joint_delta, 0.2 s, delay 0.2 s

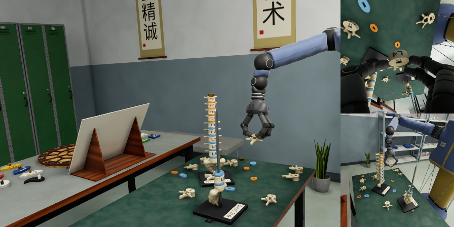R joints 106 56 -113 120 -62 12 -8, 642 -235 195, -3 31 -95, -96 27 11, 39, tips 0 -30 158, 15 35 161, -15 27 158. Torso joints 643. Base. Camera 56 1116 596, 62 -77 -18, -79 -61 -7

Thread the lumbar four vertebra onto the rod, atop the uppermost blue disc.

R554434547530447486764485t500504498i500495499m500501500 T501 B500500500
